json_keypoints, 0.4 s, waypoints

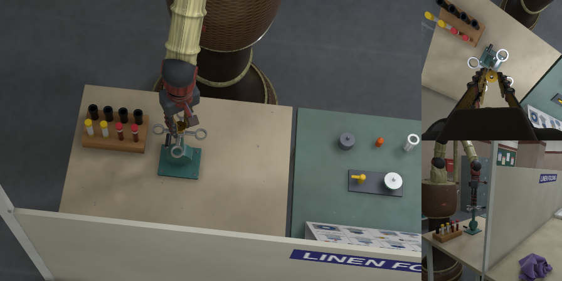R 569 139 248, 0 0 -100, -81 59 0, 28. Camera 1308 532 1908, -40 -16 -90, -45 89 4
{"arm": {"points": [569.2, 138.8, 367.8, 588.5, 125.1, 247.7, 549.4, 153.5, 247.9]}}

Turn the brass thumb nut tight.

{"arm": {"points": [569.1, 138.2, 368.0, 579.8, 120.4, 247.9, 558.0, 156.8, 248.0]}}
